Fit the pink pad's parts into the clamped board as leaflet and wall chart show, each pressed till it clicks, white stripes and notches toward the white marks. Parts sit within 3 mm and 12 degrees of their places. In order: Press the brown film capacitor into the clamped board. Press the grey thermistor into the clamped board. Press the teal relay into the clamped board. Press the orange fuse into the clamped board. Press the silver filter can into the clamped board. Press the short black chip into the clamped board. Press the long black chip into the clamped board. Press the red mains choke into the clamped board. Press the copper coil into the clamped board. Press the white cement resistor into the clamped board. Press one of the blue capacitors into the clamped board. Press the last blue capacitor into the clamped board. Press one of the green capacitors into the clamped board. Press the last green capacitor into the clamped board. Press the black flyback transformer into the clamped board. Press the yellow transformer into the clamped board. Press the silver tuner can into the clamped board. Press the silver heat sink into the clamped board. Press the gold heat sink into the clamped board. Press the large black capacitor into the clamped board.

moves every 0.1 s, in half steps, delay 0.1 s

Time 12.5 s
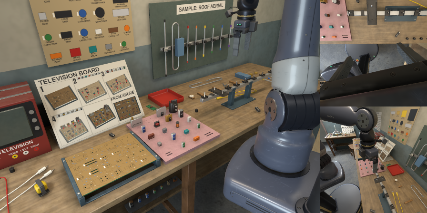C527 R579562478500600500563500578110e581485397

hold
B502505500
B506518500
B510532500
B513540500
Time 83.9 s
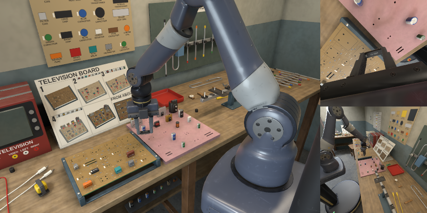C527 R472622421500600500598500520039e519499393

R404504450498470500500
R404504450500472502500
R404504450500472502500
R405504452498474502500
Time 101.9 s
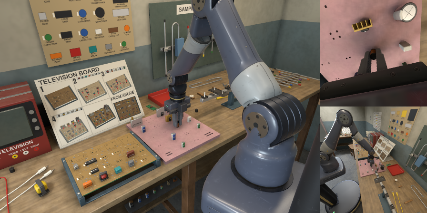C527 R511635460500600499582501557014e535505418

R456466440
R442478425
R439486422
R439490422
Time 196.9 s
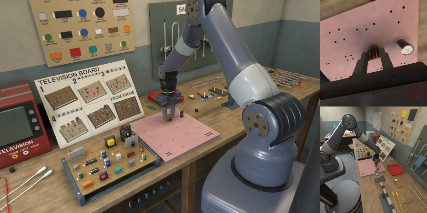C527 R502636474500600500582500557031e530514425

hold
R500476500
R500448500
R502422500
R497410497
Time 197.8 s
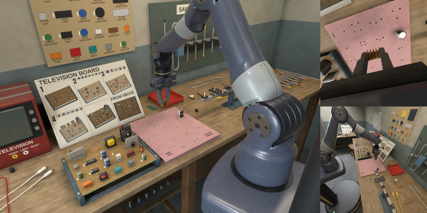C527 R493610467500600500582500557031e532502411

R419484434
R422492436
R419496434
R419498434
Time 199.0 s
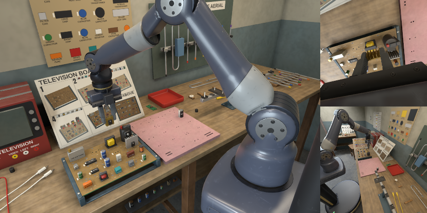C527 R440609424501600500582499557031e506509393

R439538448
R454556461
R475562479
R494556493
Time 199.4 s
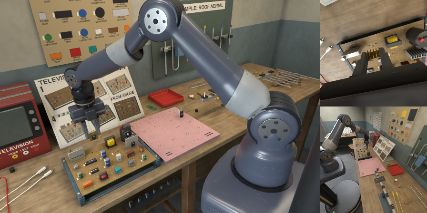C527 R429620415501600500582499557031e496518391

R502542500
R504528501
hold
hold
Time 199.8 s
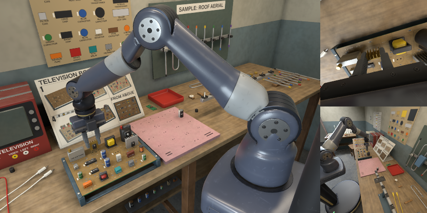C527 R429627415500600500582500557031e494521391

R502498500
hold
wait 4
R504496501
hold
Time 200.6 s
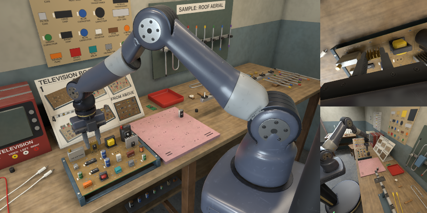C527 R429627415500600500582500557031e494521391

hold
hold
R502504502498502500500
R503508503
R503508503
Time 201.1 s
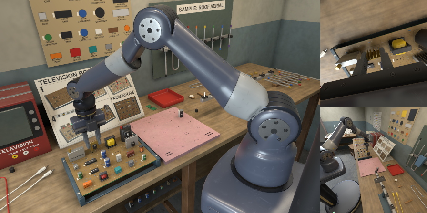C527 R429628415500600499583500556031e494521392

R502506502
R502506500
R504506499
R504506499
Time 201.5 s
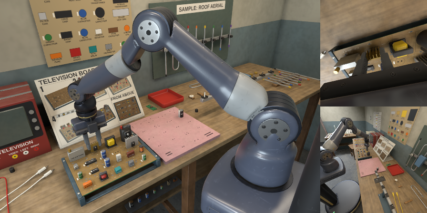C527 R429630415500600499583501556031e494522392

hold
hold
R504500501
R504498501
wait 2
R504498501500500500514
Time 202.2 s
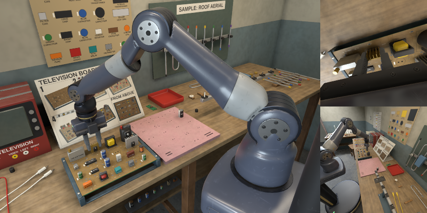C527 R429630415500600499583500556031e494522392

R504498501500500500511
hold
hold
hold
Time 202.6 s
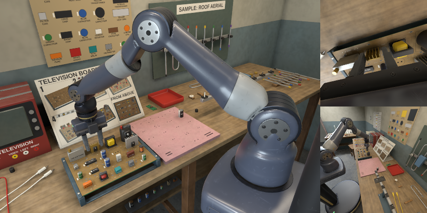C527 R429630415500600500583500556042e494522392

R502498500
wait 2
R502472500
R502444502
R510422506
R522416515498500500493
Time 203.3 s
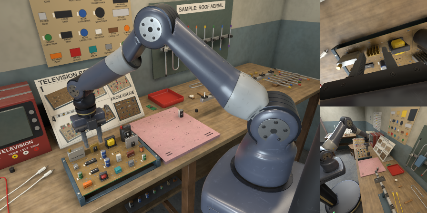C527 R429622415500600500583500556042e497517391

R549440536
R576476554500500500500
R589496566
R589502568
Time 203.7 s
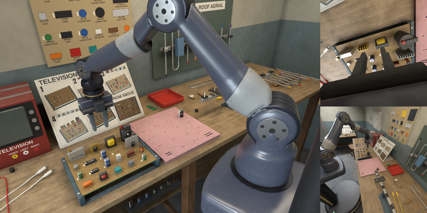C527 R441612424499600499583501556035e508508395

R589504566
R591504565
R589504566
R589506566
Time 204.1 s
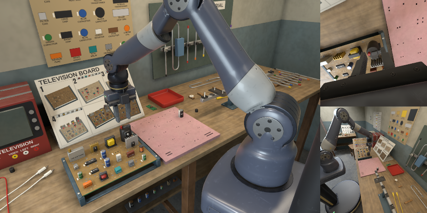C527 R460613439499600499583501556035e517504401

R589504566
R589504566
R589504568
R589504566
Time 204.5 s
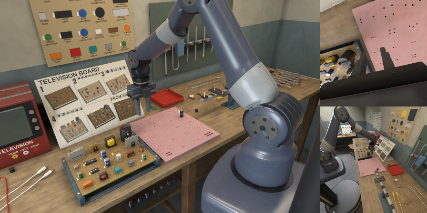C527 R479615454499600499583501556035e526503408

R589506566502500498500
R587506564
R587506566
R589506564
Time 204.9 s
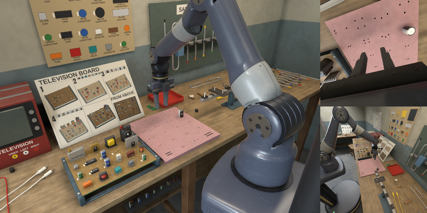C527 R498616469500600499583501556035e534504416

R589510564
R577516558
R552536537
R522552515
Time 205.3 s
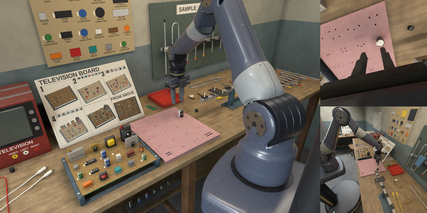C527 R516619482500600499583501556035e541508424

R507546503
R502530498
R500512498
hold
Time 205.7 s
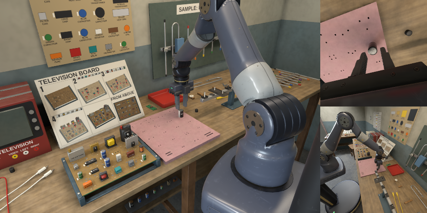C527 R517628483500600499583500556035e540511427

hold
hold
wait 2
R499500496
hold
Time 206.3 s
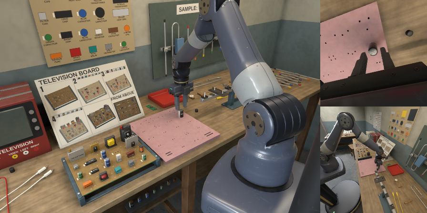C527 R517628483500600499583500556035e540511427

hold
hold
R500510500500498500500
R500520498
R500526498
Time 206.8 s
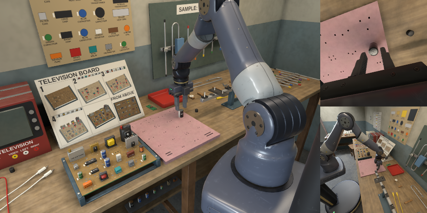C527 R517630483500600499582500557035e539513428

R502524498500500502500
R502518500
R502508500
R500502500
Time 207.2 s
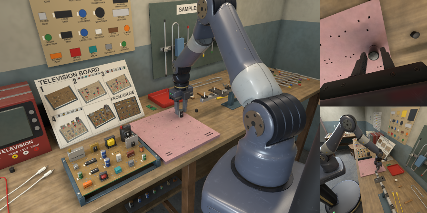C527 R517635483499600499582501557035e539515430

hold
R500500498500500500465
hold
hold
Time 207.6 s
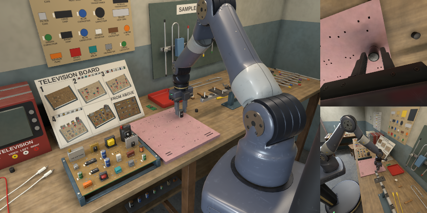C527 R517635483499600499582501557026e538515430

R502498500
hold
hold
hold
R500476498
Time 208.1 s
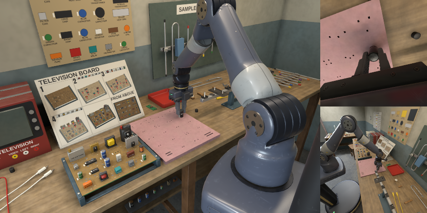C527 R517635483499600499582501557023e539515430

R494454491
R472452467
R448460442
R434466429
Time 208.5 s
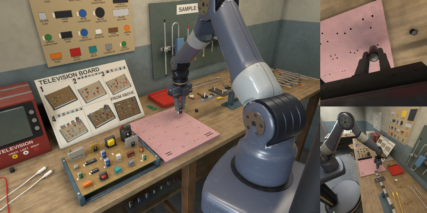C527 R512627478499600499582501557023e537508423

R432468427
R434470427
R434470427
R434470427
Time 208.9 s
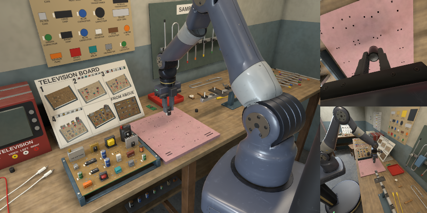C527 R497620462500600500582500557023e531502412

R432470427
R432472427
R434472429
R434470429
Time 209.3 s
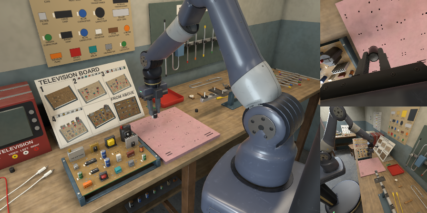C527 R483614446500600500582500557023e527499402

R432468427
R434470429
R434472429
R432472427
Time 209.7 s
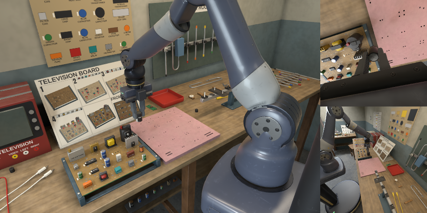C527 R468608430500600500582500557023e522497393

R432478429
R435496431
R443522437
R466556461
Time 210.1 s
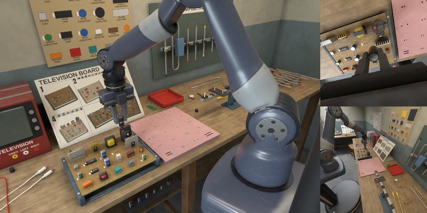C527 R453605415500600500582500557023e515500387

R489580486
R502578500
R504562501
R504544501
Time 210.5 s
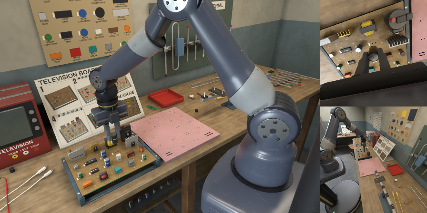C527 R450621411500600499582500557023e507506389

R502528502
R502512502
hold
hold
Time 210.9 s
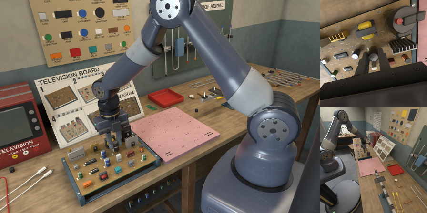C527 R450627412500600499582501557023e505508390

hold
hold
hold
R504498501
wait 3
R500502500
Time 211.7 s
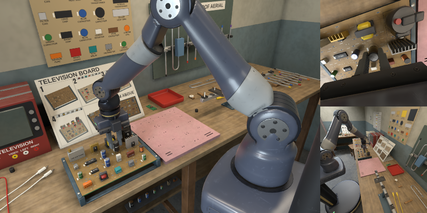C527 R450627412500600499582501557023e506508390

R500508502
R500510502
R502508500
R502506500
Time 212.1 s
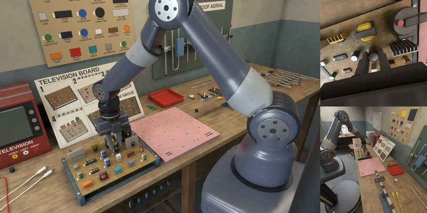C527 R450629412500600499582501557023e504509391

R504506499
R502506500
R502504500
hold
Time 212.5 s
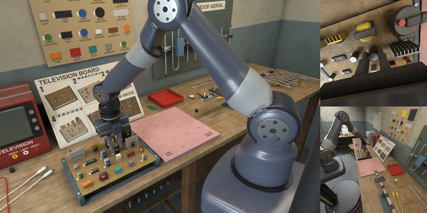C527 R450630412500600499582501557023e504510391

R502500500
R502498500
R502496500
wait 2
R502496500500500500515
R502496500500500500512
hold
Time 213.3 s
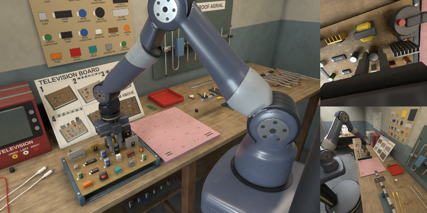C527 R450629412500600499582500557032e504510391

hold
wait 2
R502494502
R502486502
R502470500
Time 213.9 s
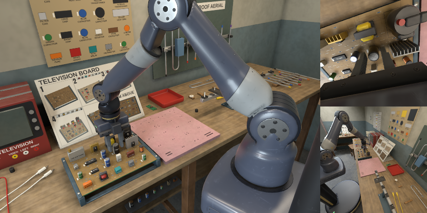C527 R450629412500600499582500557035e505509390

R502456500
R504438499
R508424498500500500540
R515416494500500500540
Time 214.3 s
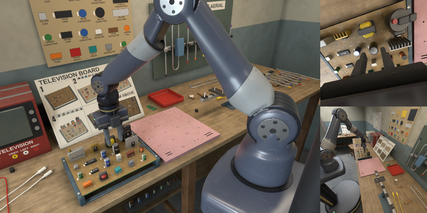C527 R450618412500600499582501557035e511503388

R522412491500500500540
R535420484500500500540
R545430480500500500540
R548446479500502500534
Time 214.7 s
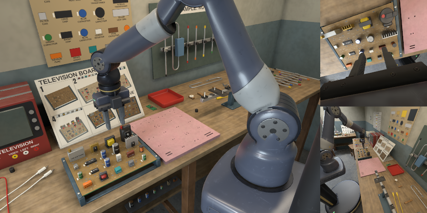C527 R456600409499600500582501557051e524494382

R547460479
R537474483500500498500
R526484488
R513494495
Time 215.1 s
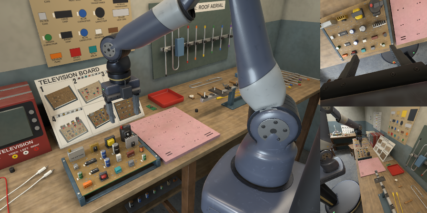C527 R465592405500600500583500556080e532489379

hold
hold
hold
hold
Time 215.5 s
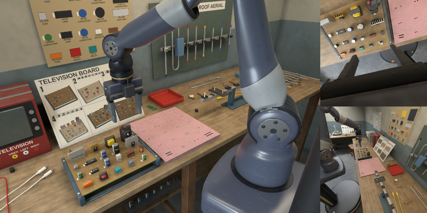C527 R466592405500600500583500557080e533489378

hold
hold
hold
hold
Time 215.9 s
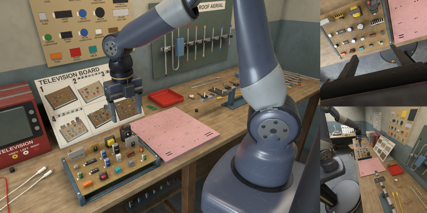C527 R466592405500600500583500556080e533489378

hold
hold
hold
hold
